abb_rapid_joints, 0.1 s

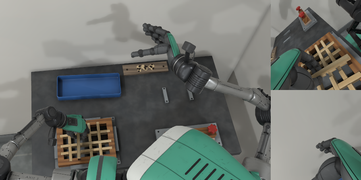R joints 103 24 -57 113 -127 72 -43, 436 125 608, 23 94 -25, 97 -25 -7, 96, tips 15 -12 123, 21 106 124, 4 106 125, -13 107 122, -28 104 102. L joints 56 93 -81 110 124 -51 -83, 328 336 66, -2 -1 -100, -19 98 0, 8, tips 15 -34 124, 24 -56 125, 7 -57 125, -10 -42 56, -22 -41 51. Torso joints 300. Base. Camera -225 154 1459, 50 -2 -87, 7 -100 6
T_ROB_R: MoveAbsJ [103.2,24.1,-57.5,112.9,-127.0,71.6,-43.2], vmax, fine, tool0;
T_ROB_R: g_MoveTo 96.0;
T_ROB_R: Set_thumb [15.0,-12.0,123.1];
T_ROB_R: Set_index [21.1,105.6,124.2];
T_ROB_R: Set_middle [4.0,106.3,125.3];
T_ROB_R: Set_ring [-12.5,106.7,121.6];
T_ROB_R: Set_little [-28.1,104.4,102.2];
T_ROB_L: MoveAbsJ [55.7,92.8,-80.6,110.3,123.9,-50.7,-83.1], vmax, fine, tool0;
T_ROB_L: g_MoveTo 8.0;
T_ROB_L: Set_thumb [15.2,-33.6,124.0];
T_ROB_L: Set_index [23.9,-56.2,125.3];
T_ROB_L: Set_middle [6.7,-56.9,125.1];
T_ROB_L: Set_ring [-10.3,-41.6,56.5];
T_ROB_L: Set_little [-21.8,-41.4,51.4];
Set_torso [300.0];
Set_base [0.0,0.0,0.0];

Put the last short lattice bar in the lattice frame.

T_ROB_R: MoveAbsJ [103.3,24.1,-57.5,113.0,-127.0,71.7,-43.1], vmax, fine, tool0;
T_ROB_L: MoveAbsJ [55.3,93.1,-81.0,110.4,124.4,-49.6,-83.8], vmax, fine, tool0;
T_ROB_L: g_MoveTo 0.0;
T_ROB_L: Set_thumb [15.9,-41.9,121.6];
T_ROB_L: Set_index [22.7,-51.7,123.7];
T_ROB_L: Set_middle [6.3,-52.6,123.2];
T_ROB_L: Set_ring [-10.2,-43.5,55.6];
T_ROB_L: Set_little [-21.2,-40.6,52.1];
